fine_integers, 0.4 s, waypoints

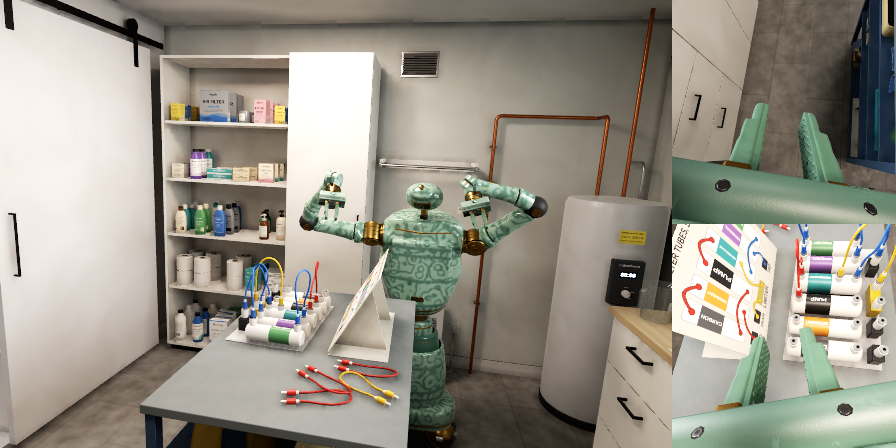R 434 -378 365, 73 13 -67, 24 -97 8, 28. L 372 226 359, 63 21 -75, -6 -95 -31, 28. Base. Camera 2150 -29 642, -97 -18 -17, -19 98 4
43439,-37789,36474,-28240,-3944,-12564,2850,37181,22568,35869,-26927,2320,-9460,2848,0,0,0

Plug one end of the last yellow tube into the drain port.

43403,-38001,36324,-28162,-3882,-12577,2850,37133,22359,35911,-26906,2327,-9444,2848,-8,1278,-393
